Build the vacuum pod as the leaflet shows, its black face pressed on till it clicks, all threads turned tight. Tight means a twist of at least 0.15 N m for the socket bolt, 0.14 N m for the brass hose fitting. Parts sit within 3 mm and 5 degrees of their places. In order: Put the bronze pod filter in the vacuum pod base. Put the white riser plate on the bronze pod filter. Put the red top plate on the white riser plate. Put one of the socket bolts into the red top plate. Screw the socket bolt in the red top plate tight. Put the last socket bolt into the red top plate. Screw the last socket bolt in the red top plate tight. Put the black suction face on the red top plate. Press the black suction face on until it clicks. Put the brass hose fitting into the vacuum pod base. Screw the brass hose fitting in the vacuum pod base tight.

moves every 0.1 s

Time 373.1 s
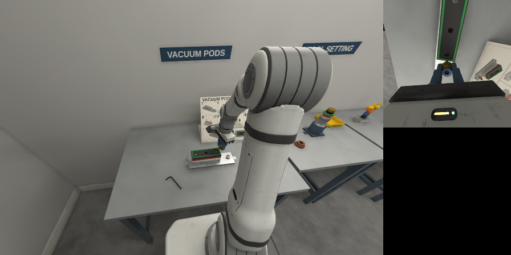C542 R543644372499600500460500592022e535522303

R545526502500494499500
R530535501500497499500
R514533501
R505524501
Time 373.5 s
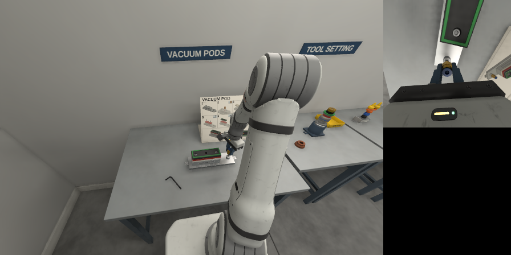C542 R554657372500600500456500590022e542526312

R500512500
hold
R500501500
R500500500
hold
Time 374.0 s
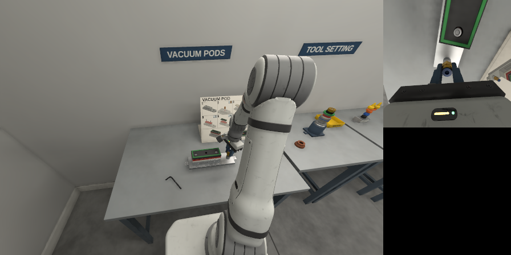C542 R554659372500600500456500590022e542528315

R500500500
R501502500
R501504500
R500505499
R500505499
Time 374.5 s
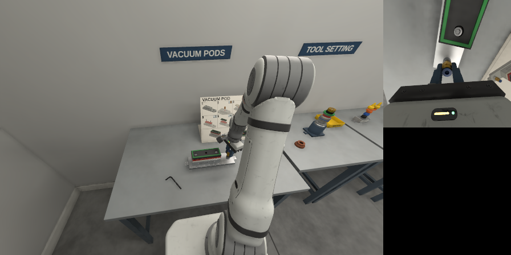C542 R554660372500600500456500590022e542528316

R500505500
R500506500
R500506500
hold
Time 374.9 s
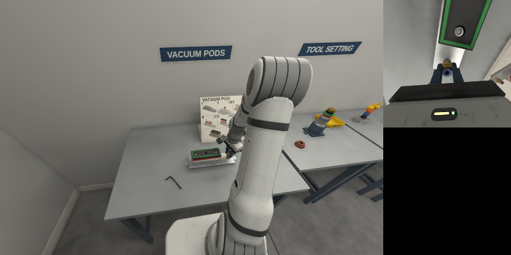C542 R554662373500600500456500590022e543529318

hold
R500504500500521500500
R500505500500543500500
R500505500500554500500
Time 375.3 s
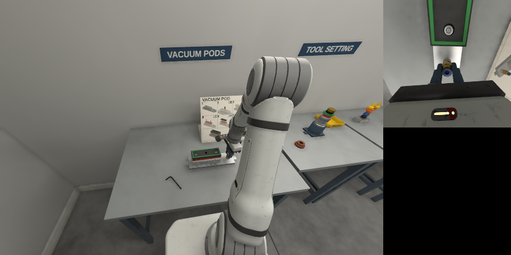C542 R554662373500600500483500599022e543529318

R500505500500555500500
R500505500500556500500
R500505500500556500500
R500505500500556500500
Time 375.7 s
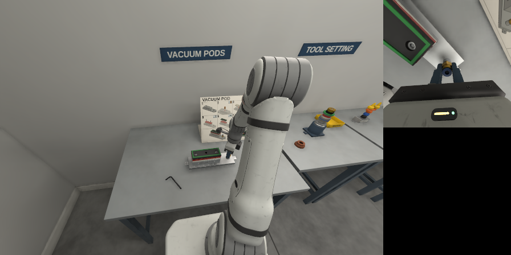C542 R554662373500600500550500587022e543529318

R500505500500555500500
R500505500499555500500
R500505500499556500500
R500505500500556500500
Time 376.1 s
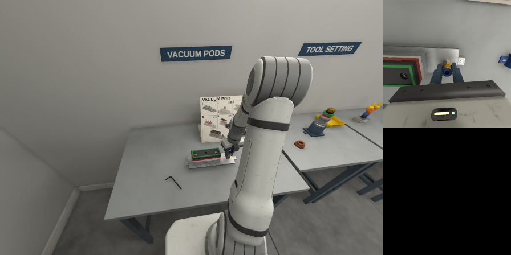C542 R554662373500600500599500517022e543529318

R500505500499555500500
R500505500499555500500
R500505500499556500500
R500504500499556500500
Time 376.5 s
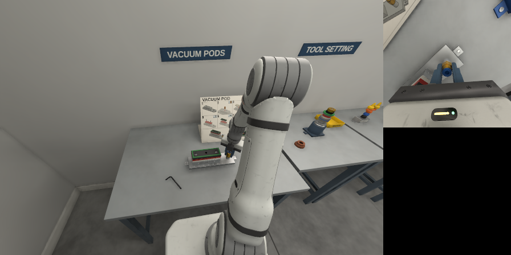C542 R554662373500600501582500442022e543529318

R500504500499556500500
R500504500499555500500
R500504500499555500500
R500504500499556500500
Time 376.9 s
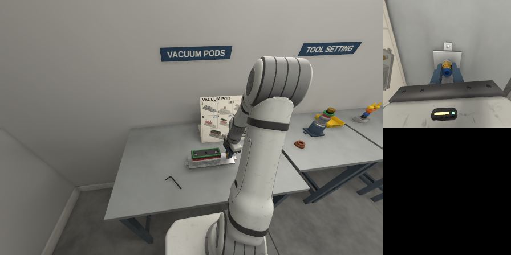C542 R554662373500600501518501402022e543529318

R500504500499556500500
R500504500499555500500
R500504500499555500500
R500504500500556501500
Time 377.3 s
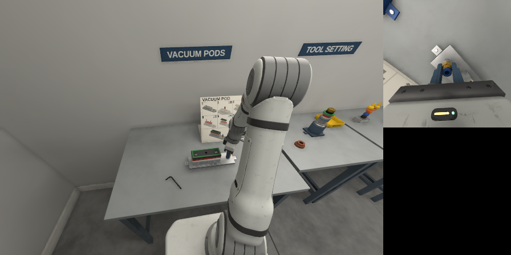C542 R554662373500600500451501413022e543529318

R500504500500556501500
R500504500499555500500
R500504500499552500500
R500504500500534501500
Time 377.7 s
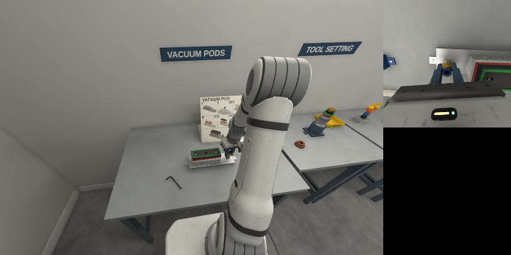C542 R554662373500600500402500481022e543529318

R500504500500514501500
hold
hold
R500500500500500500500
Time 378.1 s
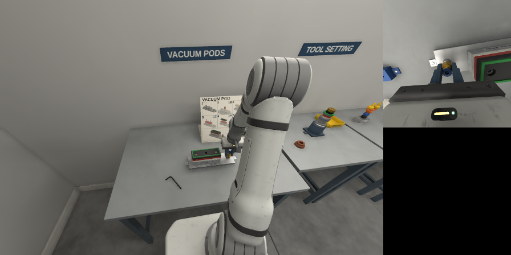C542 R554662373500600500400500493022e543529318

hold
hold
hold
R500502500500500500510
R500504500500496500500
